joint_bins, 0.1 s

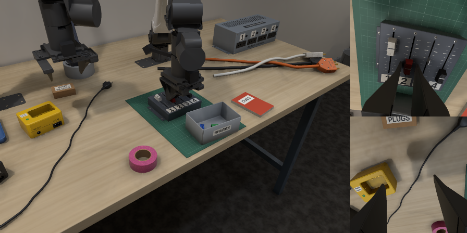R joints 47 -1 107 74 90 50, 198 -99 114, 0 1 -100, 4 100 1, 75. L joints 26 25 92 63 91 26, 357 134 45, 1 0 -100, 0 100 0, 22. Camera 881 -268 464, -63 50 -60, 60 80 3

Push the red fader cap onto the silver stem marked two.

128 128 128 128 128 128 255 128 125 123 135 128 128 72
